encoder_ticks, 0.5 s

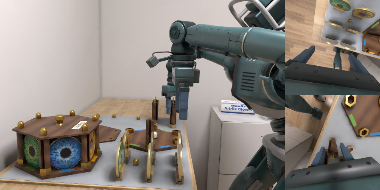R joints 117 56 -121 125 -82 75 -61, 364 -221 89, 0 0 -100, 81 59 0, 48. L joints 121 65 -104 115 -72 98 -130, 385 288 207, 0 0 -100, 0 -100 0, 110. Torso joints 361. Base. Camera 467 1045 373, 3 -99 -17, -100 -4 1
3376,2685,675,3476,1113,2901,1349,48,3423,2789,869,3359,1226,3160,566,110,361,0,0,2048

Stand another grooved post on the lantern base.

3370,2684,674,3476,1107,2898,1351,8,3423,2789,869,3359,1226,3160,566,110,361,0,0,2048
